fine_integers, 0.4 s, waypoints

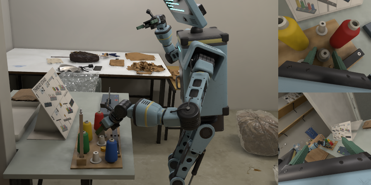R 325 -306 510, 48 87 -13, 77 -49 -41, 110. L 495 362 42, 55 -34 -76, -54 -84 0, 52. Base. Camera 268 1682 724, 3 -94 -33, -100 -5 5
32466,-30559,50998,-17662,-5882,-11958,11000,49450,36165,4189,26736,-7777,9800,5156,0,0,0

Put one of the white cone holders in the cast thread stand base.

32459,-30556,51006,-17660,-5884,-11960,11000,49552,36052,4008,26750,-7773,9811,1156,-5,26,2
